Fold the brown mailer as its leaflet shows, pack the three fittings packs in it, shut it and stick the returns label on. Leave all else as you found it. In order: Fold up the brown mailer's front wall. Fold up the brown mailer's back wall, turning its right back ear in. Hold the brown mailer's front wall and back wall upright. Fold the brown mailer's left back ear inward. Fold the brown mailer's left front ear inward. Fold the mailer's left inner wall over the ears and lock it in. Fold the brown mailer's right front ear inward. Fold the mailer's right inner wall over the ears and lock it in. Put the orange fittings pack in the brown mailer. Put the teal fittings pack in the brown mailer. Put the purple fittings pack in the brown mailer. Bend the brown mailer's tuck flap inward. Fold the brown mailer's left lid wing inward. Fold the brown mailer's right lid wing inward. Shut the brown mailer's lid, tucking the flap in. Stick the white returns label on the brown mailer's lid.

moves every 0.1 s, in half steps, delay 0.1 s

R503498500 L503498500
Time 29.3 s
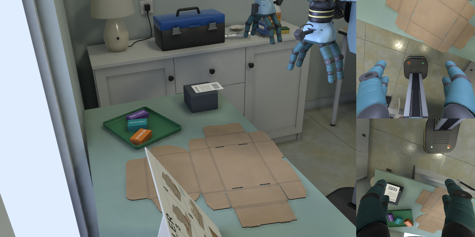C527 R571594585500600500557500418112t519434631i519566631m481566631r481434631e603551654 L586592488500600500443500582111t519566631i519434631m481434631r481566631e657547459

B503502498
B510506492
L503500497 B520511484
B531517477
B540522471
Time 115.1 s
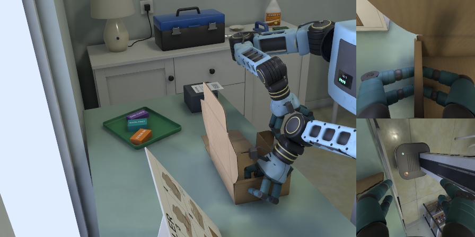C527 R582649507538592499591462518092t518447631i519554631m481555631r481444631e553601582 L538660442444582489481500598003t519512606i519493605m481493605r481513605e604593385

R457500556t500501500i500499500m500499500
R453500555t500507501i500489501m500489501r500510501
R448500553t500515501i500478501m500478501r500522501
R443500547500500503500t500519500i500471499m500471499r500529499
R440502539500500506500t500494499i500506499m500506499r500494499
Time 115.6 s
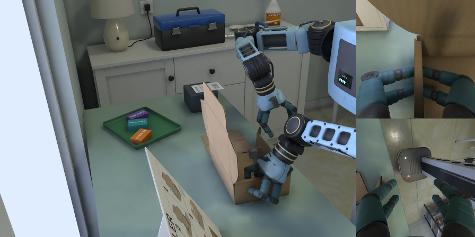C527 R573649517538592499591462519065t518459632i519539632m481539632r481460632e559599593 L538660442444582489481500598003t519512606i519493605m481493605r481513605e604593385

R434504523500500508500
R432508503500500511500t500487499r500479499
R436510478497500514500r500486498
R448510455498498515500t500499500r500490498
R464510438497492514500
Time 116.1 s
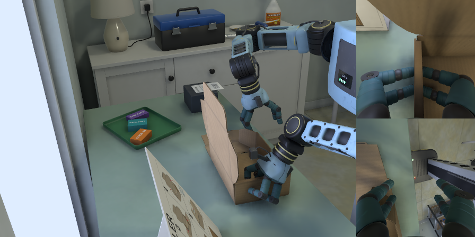C527 R560650519532595498593469519083t518450631i519549631m481549631r481448631e560598595 L538660442444582489481500598003t519512606i519493605m481493605r481513605e604593385

R480508428498486510500
R497506426498480507500r500499500e459506429
R511504433498478504500e465504432
R524502440499484501500r500501500e473502444
R529502452r500503500
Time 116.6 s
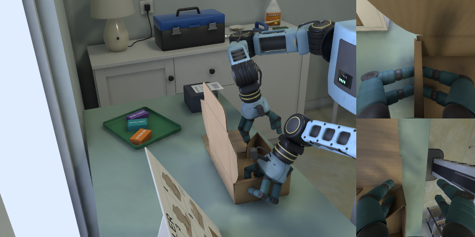C527 R558651504527596500592474530084t518450631i519549631m481550631r481445630e551600580 L538660442444582489481500598003t519512606i519493605m481493605r481513605e604593385

R521502467500496500500r500504500
R511502482r500504501
Rr500504501
Rr500504501
Rr500504501
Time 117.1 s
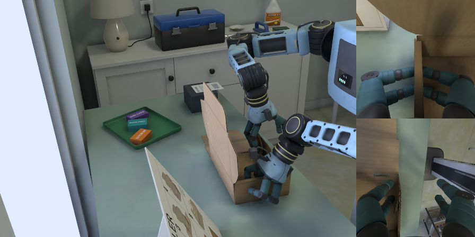C527 R561651500527596501591474532084t518450631i519549631m481550631r481448631e550600576 L538660442444582489481500598003t519512606i519493605m481493605r481513605e604593385

hold
R500500500r500504501
hold
R490492504499502499500r500504500 L499514501494496511500t500497498i500505497m500504497r500497498
R474474510499506499500r500505500 L499508501491496511500t500501500i500501500m500501500r500501500
R461454520500512500500 L499504501487498509500t500502500i500498500m500498500r500502500
R458436528500516500500 L497498503486498508500t500504500i500496500m500496500r500504500
R460432534497510503500 L498494504487500507500t500509501i500486501m500486501r500509503
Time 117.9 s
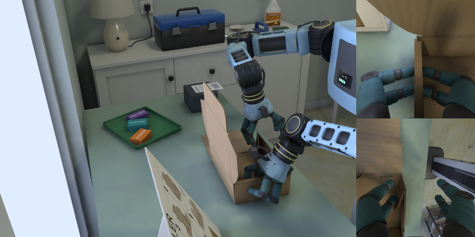C527 R558648501528596499592474529084t518450631i519549631m481550631r481452631e550599577 L538660442443581487481502598006t519514607i519492606m481492606r481515605e604593385

R465442533491496508500r500500501 L501490507490500504500t500522512i500471513m500473513r500526518
R465458530484470515500r500498500 L505490509494500500500t500522517i500473518m500473518r500522523
R462478524475444523500 L510492507499498493500i500481515r500514513
R460490521471424527500r500498500 L511494509503498489500t500507507i500491508m500489508r500508505
R460500518466416528500 L512500510505498485500i500496503r500508501e494490503
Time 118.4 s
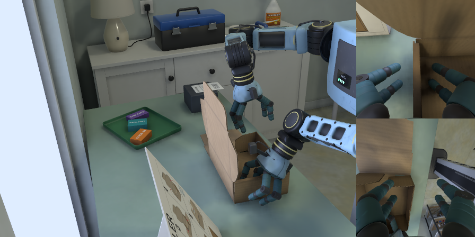C527 R549638507520598493589485544084t518450631i519550631m481550631r481451631e553595586 L538658443444582484481507598061t519539623i519462623m481463622r481535624e602591387

R460504518468414530500r500499500 L514498512506500483500r500508501e494486505
R462506518466414531500 L515498513508500482500r500507501
R461504517466416531500 L515498513509500483500
R461506517466416531500 L514498512509498483500r500500499
R458506520466414531500 L515496511509498483500r500498499
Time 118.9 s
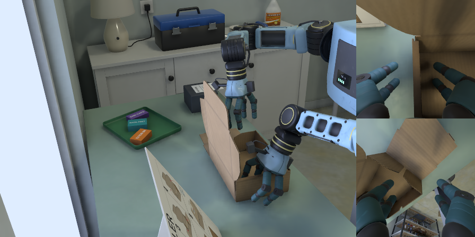C527 R540638510509597478548515586084t518450631i519550631m481550631r481450631e560596595 L541658446454588488482504598065t519541625i519460624m481459624r481544625e601590387

R456510527465410533500 L515498511508498482500r500497499
R457514537463416531500 L515500511508500482500r500498500
R463520545464432525500 L512504513508500485500
R471526557467454517500 L508512512
R476532568473474509500 L504524513
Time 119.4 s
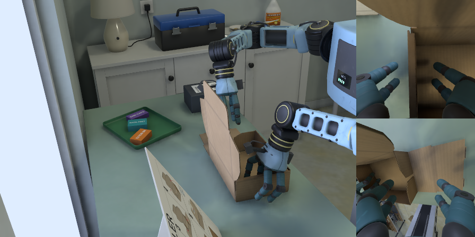C527 R531641516509590458492542590084t518450631i519550631m481550631r481450631e569598604 L543658448465593493481500598065t519541625i519460624m481459624r481541625e600590388

R481536577476488503500 L502526511
R484536580477496499500
R487530566482498498500 Lr500502501
R494520541489500500500 L503514500499500499500r500504502
R498510518
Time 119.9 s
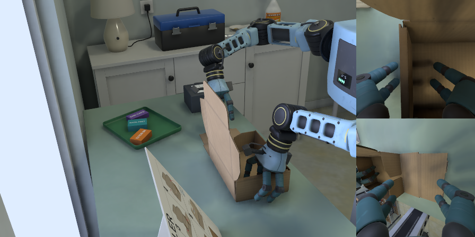C527 R527647530511582445484557581084t518450631i519550631m481550631r481450631e578596612 L543660450466594495481498598065t519541625i519460624m481459624r481537623e600591388

Lr500506503
Lr500507503
Lr500508503
hold
Lr500509503
R501498499 Lm500500501r500510504
R503498497
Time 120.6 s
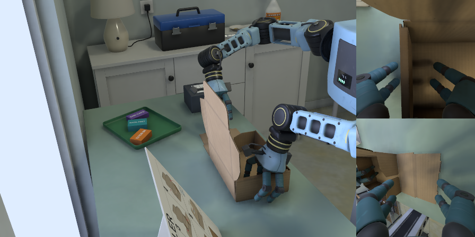C527 R527648531511582444484557580084t518450631i519550631m481550631r481450631e579596612 L543660450466594495481498598065t519541625i519460624m481460624r481537624e600591388

Lr500511503
R501498499 Lr500512503
hold
Lm500500499r500513502
Lr500514502
hold
Rt500498500i500503500m500503500r500497500 Lr500515502
Rt500493501i500508501m500508501r500492501
Rt500488500i500513500m500513500r500487500 Lr500516502
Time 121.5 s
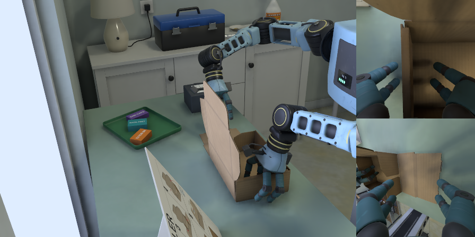C527 R527648531511582444484557580085t518449631i519550631m481550631r481450631e579596612 L543660450466594496481497598065t519541625i519460624m481460624r481538625e600591388

Rt500488500i500513500m500513500r500487500
Rt500491499i500509499m500509499r500491499 Lr500517502
hold
Lr500517501
Rm500501500 Lr500518501
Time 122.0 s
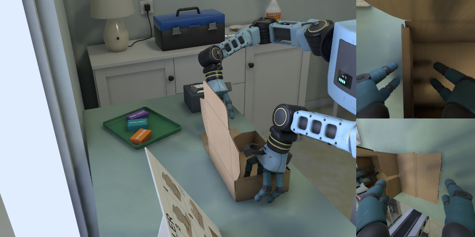C527 R527648531511582444484557580112t518434631i519565631m481565631r481434631e579596612 L543660449466594496481497598065t519541625i519460624m481460624r481538625e600591388

Rt500506500i500494500m500494500r500506500
R500504500t500513500i500488500m500488500r500512500 Lr500518501
R500506500t500512500i500488500m500488500r500512500 Lr500519501
R501510501t500512500i500489500m500489500r500511500
R500510503t500512498i500489500m500489500r500511500
R500510503t500512493i500489495m500489495r500511496 Lr500520501
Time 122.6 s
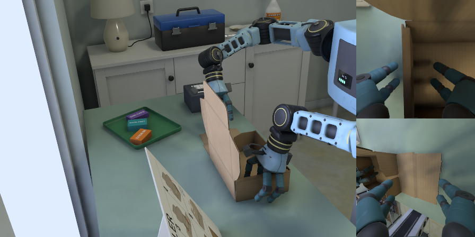C527 R528649531511582444484557580086t518450631i519552631m481552631r481448631e579596612 L543660449466594496481497598065t519541625i519460624m481460624r481539625e600591388

R500510503t500514486i500489490m500489490r500511491
R500510500t500515483i500484483m500483483r500515484 Lr500519500
R500512500t500512488i500485485m500485485r500515484
R500510500t500505494i500494493m500494493r500509490 Lr500513500
R500510500t500502498i500496495m500496495r500505494 Lm500500501r500504501
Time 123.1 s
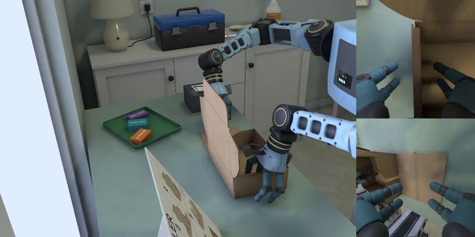C527 R527651531511582444484557580043t518472613i519530616m481530616r481469616e579596612 L543660450466594496481498598065t519541625i519460624m481460624r481554625e600591388

R500510500t500501499i500498499m500498499r500501500 Lr500500501
R501510501t500505498i500492496m500491496r500507498 Lr500498501
R501510501t500502499i500498499m500498499r500503499 Lr500495502
R501510501t500504498i500494497m500494497r500507496 Lm500500501r500493502
R500510500t500497501i500502499m500503499r500498499 Lr500490502
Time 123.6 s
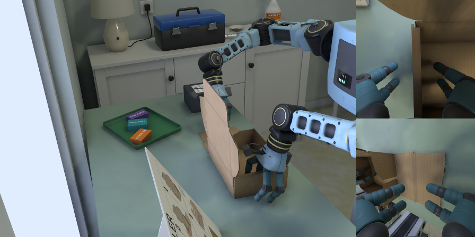C527 R527653532511582444484558580034t518475611i519525612m481525612r481476612e579597612 L543660450466594495481498598065t519541625i519460624m481459625r481553625e600591388

R500512500 Lr500488502
R501512499 Lr500486501
R501510499 Lm500502501r500484501
R501510499 Lr500483501
R501508499 Lm500503500r500481500
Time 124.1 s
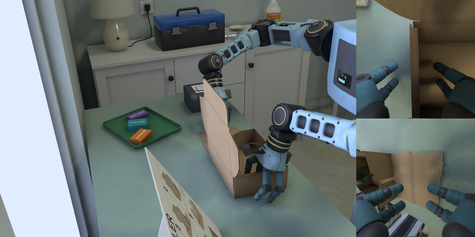C527 R527655532511582443484558580039t518473612i519527611m481527611r481473612e579597612 L543660451467594495481498598065t519541625i519460624m481457625r481551625e599591389

R500506497 Lm500504500r500480500
Lm500505500r500479499
Lr500482500
hold
Lm500504500
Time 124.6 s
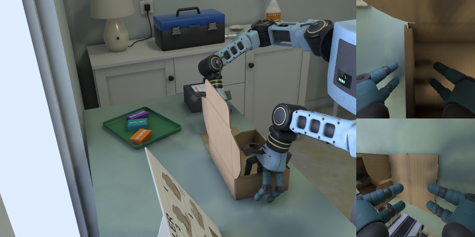C527 R527656532511582444484558580039t518473612i519527611m481527611r481473612e578598611 L543660450467594495481498598065t519541625i519460624m481459625r481534623e599591389

Lm500504500r500494501
Lr500498502
Lr500502503
Lr500504503
R501500501 L503506497r500506504
R501500504500498500500 L504496499m500501500r500509504
R500500508 L507492507496498501500m500499500r500511504
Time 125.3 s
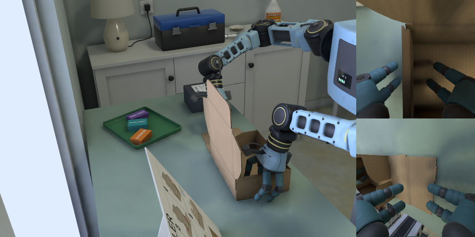C527 R527656532511582444484557580039t518473612i519527611m481527611r481473612e579598611 L543660450467594495481498598065t519541625i519460624m481462625r481530623e599591389

R500498508 L509492519496496501500m500498500r500512503
R500498511500498500500 L510502526r500512502
R500498511 L509514522499496501500m500498500r500509500
R500500511500498500500 L507520513
R501500510
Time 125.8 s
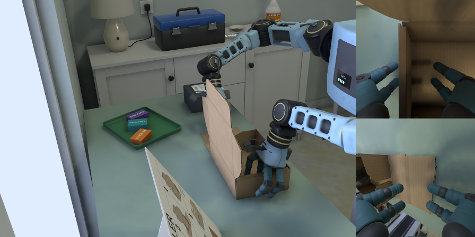C527 R527656534512582444483558580039t518473612i519527611m481527611r481473612e579597612 L545659453466594493479499598065t519541625i519460624m481460625r481540626e597591391

R501500507500498500500 Lr500507500
R500500506
Lr500508501
hold
Lr500509502
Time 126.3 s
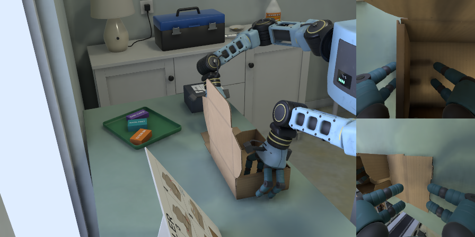C527 R527656535512582444482558580039t518473612i519527611m481527611r481473612e579597612 L544660454466594494478498597065t519541625i519460624m481460625r481539624e597591391

hold
R501502499
R501510501 Lr500510502
R501522501500498500500
R501526501
R500526500 Lm500499500r500511502
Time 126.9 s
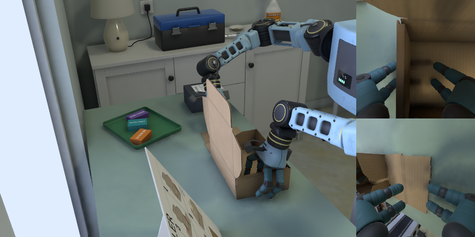C527 R527659536513582444482558580039t518473612i519527611m481527611r481473612e579598612 L544660454466594494478498597065t519541625i519460624m481460625r481539624e597591391

R502518493
R503510486
R505502482 Lr500512503
R506500480i500501501m500501501
R505494482
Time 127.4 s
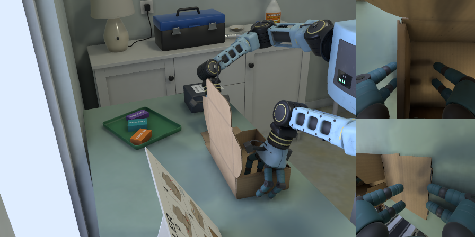C527 R527661534513582444482557580039t518473612i519527611m481527611r481473612e578599611 L545660454466594495478498597065t519541625i519460624m481459625r481540625e597591391

R504488480
R507480478
R507472475
R507464472 Lr500514502
R508460468
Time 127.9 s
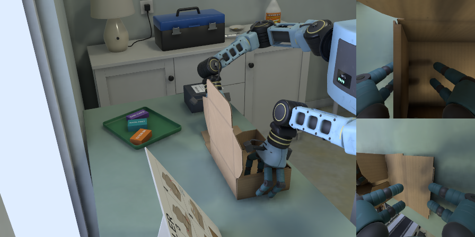C527 R527658533512582445482557580041t518473612i519529613m481529613r481473612e578599611 L545660454466594495478498598065t519541625i519460624m481459625r481537625e598591390

R508460465i500498498m500498498 Lr500517501
R509462462i500498498m500498498e489494494
R509466456i500498498m500498498e482492489 Lr500515501
R510472452e481496488 Lm500501500
R509484462e486500491
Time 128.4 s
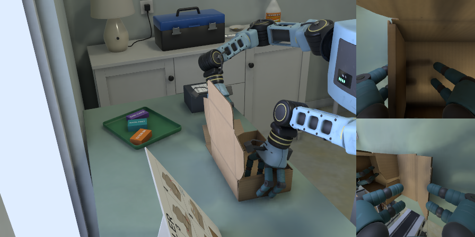C527 R529650527512582445482557580038t518473612i519526610m481526610r481473612e576597610 L545660454466594495478498598065t519541625i519460624m481459625r481539625e598591390

R505494473m500501502e492504494 Lr500516501
R503502486i500502503m500503503
Ri500503503
Ri500504504m500504504
Rm500504504
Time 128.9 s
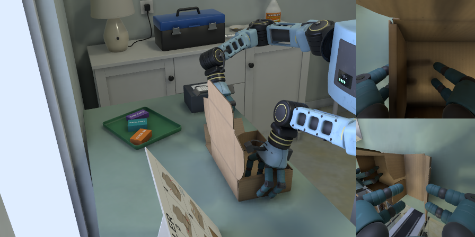C527 R529647524512582445482557580037t518473612i519525609m481525609r481473612e575597609 L545660454466594495478498598065t519541625i519460624m481460625r481540625e598591390

R503500503499500501500t500489509i500519515m500519515r500487511
R508486520497500506500t500485517i500524522m500524522r500485517
R513478534497500508500t500488515i500523521m500522521
R515480540495500507500i500510512m500510513r500493508
R514490547497500503500t500498502i500499503m500498504
